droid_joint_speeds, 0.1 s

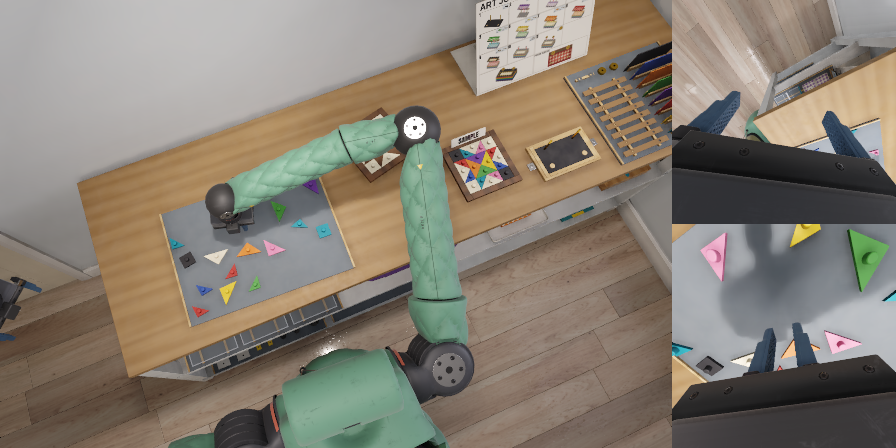R joints 112 19 -107 111 -74 74 -79, 634 99 858, 0 0 -100, -25 -97 0, 24. L joints 132 87 -106 109 -79 114 -108, 559 632 1044, 0 0 -100, 74 -67 0, 110. Torso joints 461. Camera 102 7 2222, 30 -12 -95, -38 -92 -1

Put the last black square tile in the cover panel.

[-0.04, -0.41, 0.09, -0.27, 0.06, 0.01, 0.15, 0.78, 0.00, 0.00, 0.00, 0.00, 0.00, 0.00, 0.01, 0.00, -0.002]
